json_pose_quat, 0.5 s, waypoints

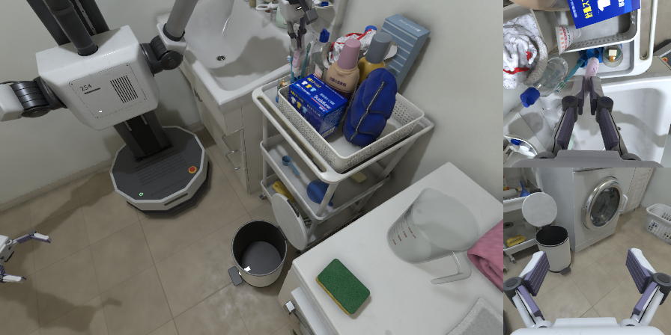R 602 -345 788, 61 75 -25, 79 -61 10, 96. L 500 548 1055, 4 18 -98, -25 -95 -18, 7. Camera 1046 100 1473, -49 24 -84, 50 87 -4
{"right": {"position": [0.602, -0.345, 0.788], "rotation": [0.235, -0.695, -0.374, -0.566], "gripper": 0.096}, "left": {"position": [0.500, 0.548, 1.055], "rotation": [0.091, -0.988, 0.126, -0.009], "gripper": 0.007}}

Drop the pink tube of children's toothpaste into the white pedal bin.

{"left": {"position": [0.521, 0.444, 1.070], "rotation": [0.081, -0.991, 0.107, -0.026], "gripper": 0.000}}
